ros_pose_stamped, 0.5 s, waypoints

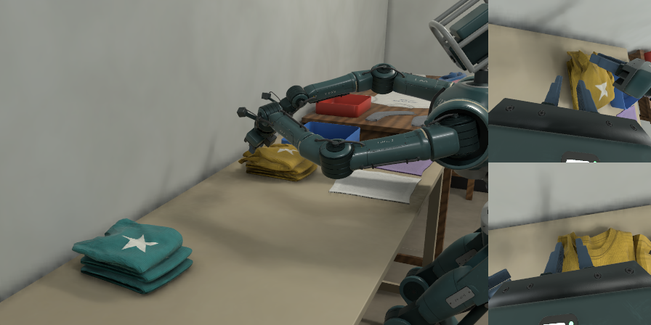R 730 -30 115, 63 18 -76, 15 -98 -11, 25. L 674 90 132, 47 -57 -68, -38 -82 43, 29. Base. Camera -105 1815 676, 41 -86 -30, -90 -43 0
right_pose: {position: {x: 0.7297, y: -0.0297, z: 0.1151}, orientation: {x: -0.936, y: -0.050, z: -0.340, w: 0.078}}
right_gripper: {position: 0.0245}
left_pose: {position: {x: 0.6743, y: 0.0903, z: 0.1320}, orientation: {x: 0.908, y: -0.119, z: 0.293, w: 0.273}}
left_gripper: {position: 0.0289}
base: {forward: 0.0000, left: 0.0000, turn_left: 0.000}

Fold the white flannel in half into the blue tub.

right_pose: {position: {x: 0.6571, y: -0.0659, z: 0.1522}, orientation: {x: -0.944, y: -0.155, z: -0.288, w: 0.038}}
right_gripper: {position: 0.0309}
left_pose: {position: {x: 0.6154, y: 0.0864, z: 0.1485}, orientation: {x: 0.919, y: -0.205, z: 0.273, w: 0.197}}
left_gripper: {position: 0.0314}
base: {forward: 0.0000, left: 0.0001, turn_left: 0.000}
